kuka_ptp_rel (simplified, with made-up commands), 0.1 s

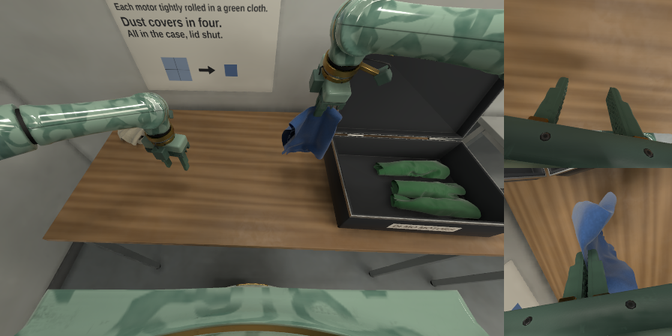R joints 105 37 -99 98 114 -96 3, 532 -172 309, 25 -1 -97, -97 5 -25, 3. L joints 84 44 -100 93 107 -88 66, 482 240 137, -1 0 -100, -19 -98 0, 50. Torso joints 400. Base. Head 0 54. Camera 119 0 627, 58 0 -81, 0 -100 0

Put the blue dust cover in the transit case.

R: PTP_REL {A1 0.09, A2 -0.41, A3 -0.07, A4 -0.15, A5 0.09, A6 -0.13, A7 0.28}
R: GRIP(2.6)
L: PTP_REL {A1 -0.13, A2 0.26, A3 0.08, A4 -0.07, A5 -0.03, A6 0.17, A7 -0.41}
SET_base({forward 3.0, left -26.6, turn_left 0.01})
